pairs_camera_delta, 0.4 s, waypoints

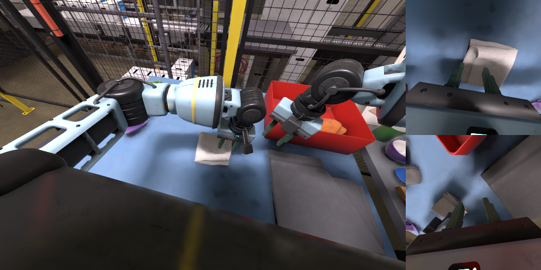R 229 6 441, -17 54 83, 77 60 -23, 43. L 92 43 514, -14 56 81, -98 -19 -3, 42. Base. Head 14 54. Camera 501, 0 -58 -81

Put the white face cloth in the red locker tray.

R: position x=+0 y=+0 z=+0 grip=+1 | L: position x=-26 y=-24 z=-30 rotation rx=-0.1 ry=-0.5 rz=-8.4 | base forward=+0 left=+0 turn_left=+0.0
